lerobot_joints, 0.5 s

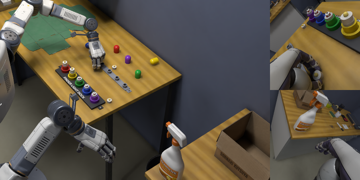R joints 81 52 -49 107 -115 99 -137, 565 -268 306, 0 0 -100, 100 0 0, 96, tips 15 -12 123, 21 106 124, 4 106 125, -13 107 122, -28 104 102. L joints 62 93 -87 85 135 -58 -89, 396 532 18, 0 0 -100, -50 87 0, 17, tips 15 -30 124, 24 -62 125, 6 -62 124, -10 -40 60, -21 -40 55. Torso joints 644. Base. Camera 747 -1085 1393, -5 73 -69, 99 12 5
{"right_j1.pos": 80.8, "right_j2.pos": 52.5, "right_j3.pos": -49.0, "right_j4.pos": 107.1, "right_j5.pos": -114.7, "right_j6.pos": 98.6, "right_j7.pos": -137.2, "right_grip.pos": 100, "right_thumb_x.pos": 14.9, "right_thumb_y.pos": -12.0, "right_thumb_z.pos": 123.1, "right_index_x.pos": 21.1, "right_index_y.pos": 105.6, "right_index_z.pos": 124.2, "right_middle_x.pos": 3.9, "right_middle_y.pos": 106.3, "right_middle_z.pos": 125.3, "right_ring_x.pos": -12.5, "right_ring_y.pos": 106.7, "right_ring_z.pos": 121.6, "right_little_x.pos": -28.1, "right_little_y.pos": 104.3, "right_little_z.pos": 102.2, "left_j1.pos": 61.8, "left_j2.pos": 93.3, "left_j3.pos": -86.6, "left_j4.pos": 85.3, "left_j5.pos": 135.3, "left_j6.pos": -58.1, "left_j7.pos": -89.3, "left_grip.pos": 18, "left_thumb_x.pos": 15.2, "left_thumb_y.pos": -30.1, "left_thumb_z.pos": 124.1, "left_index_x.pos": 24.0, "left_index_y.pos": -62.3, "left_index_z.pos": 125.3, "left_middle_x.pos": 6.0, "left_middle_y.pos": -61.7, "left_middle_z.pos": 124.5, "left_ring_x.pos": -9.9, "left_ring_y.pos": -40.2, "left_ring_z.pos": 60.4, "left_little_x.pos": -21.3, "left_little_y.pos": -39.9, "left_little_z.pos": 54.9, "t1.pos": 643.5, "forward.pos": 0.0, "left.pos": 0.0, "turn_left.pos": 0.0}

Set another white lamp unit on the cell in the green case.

{"right_j1.pos": 80.8, "right_j2.pos": 52.5, "right_j3.pos": -49.0, "right_j4.pos": 107.0, "right_j5.pos": -114.7, "right_j6.pos": 98.6, "right_j7.pos": -137.2, "right_grip.pos": 100, "right_thumb_x.pos": 14.9, "right_thumb_y.pos": -12.0, "right_thumb_z.pos": 123.1, "right_index_x.pos": 21.1, "right_index_y.pos": 105.6, "right_index_z.pos": 124.3, "right_middle_x.pos": 3.9, "right_middle_y.pos": 106.3, "right_middle_z.pos": 125.3, "right_ring_x.pos": -12.6, "right_ring_y.pos": 106.7, "right_ring_z.pos": 121.6, "right_little_x.pos": -28.2, "right_little_y.pos": 104.3, "right_little_z.pos": 102.2, "left_j1.pos": 64.0, "left_j2.pos": 96.9, "left_j3.pos": -80.4, "left_j4.pos": 101.5, "left_j5.pos": 128.3, "left_j6.pos": -64.7, "left_j7.pos": -84.3, "left_grip.pos": 2, "left_thumb_x.pos": 16.2, "left_thumb_y.pos": -40.4, "left_thumb_z.pos": 121.5, "left_index_x.pos": 22.8, "left_index_y.pos": -55.8, "left_index_z.pos": 123.5, "left_middle_x.pos": 5.7, "left_middle_y.pos": -58.9, "left_middle_z.pos": 123.7, "left_ring_x.pos": -9.9, "left_ring_y.pos": -40.8, "left_ring_z.pos": 57.8, "left_little_x.pos": -21.4, "left_little_y.pos": -41.0, "left_little_z.pos": 52.3, "t1.pos": 643.5, "forward.pos": 0.0, "left.pos": 0.0, "turn_left.pos": 0.0}
